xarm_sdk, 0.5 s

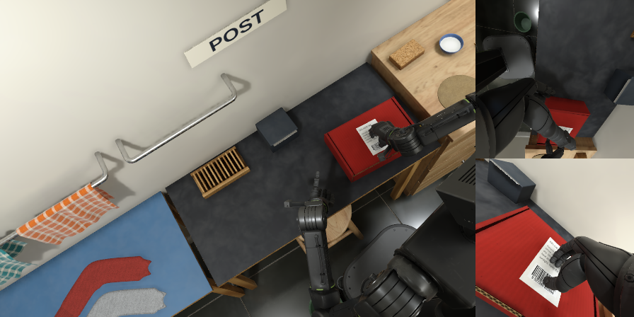R 412 -198 85, 3 2 -100, 96 -28 2, 26, tips 12 20 104, 18 58 105, 3 58 105, -11 59 102, -23 61 92. L 423 69 186, 58 -77 -27, 27 -13 95, 81, tips 12 10 103, 18 -88 105, 3 -90 105, -11 -90 102, -24 -87 86. Base. Camera 138 340 1502, 38 -10 -92, -67 -72 -19
right.set_servo_cartesian([411.6, -198.3, 85.3, 178.6, -1.5, 73.7])
right.set_gripper_position(274)
right.move_thumb(12.1, 19.6, 104.2)
right.move_index(17.5, 58.3, 105.1)
right.move_middle(3.2, 58.0, 104.7)
right.move_ring(-10.8, 58.9, 102.2)
right.move_little(-23.5, 60.5, 91.5)
left.set_servo_cartesian([422.6, 69.3, 186.2, 105.7, 7.9, 39.4])
left.set_gripper_position(850)
left.move_thumb(12.4, 10.4, 103.1)
left.move_index(18.1, -87.7, 104.7)
left.move_middle(3.2, -89.7, 105.4)
left.move_ring(-10.8, -90.5, 102.2)
left.move_little(-23.8, -87.5, 85.8)
base.move(0.0, 0.0, 0.0)

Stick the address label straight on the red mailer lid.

right.set_servo_cartesian([411.5, -198.6, 84.7, 178.9, -1.3, 73.7])
right.set_gripper_position(288)
right.move_thumb(12.5, 19.9, 104.5)
right.move_index(17.6, 59.3, 105.2)
right.move_middle(3.3, 59.2, 105.3)
right.move_ring(-10.8, 58.7, 102.1)
right.move_little(-23.4, 60.5, 91.5)
left.set_servo_cartesian([424.3, 68.8, 185.7, 105.8, 7.9, 39.4])
left.move_thumb(12.4, 10.0, 103.8)
left.move_index(18.1, -88.7, 104.5)
left.move_middle(3.2, -89.5, 105.3)
left.move_ring(-10.8, -89.6, 102.1)
left.move_little(-23.7, -88.0, 86.4)
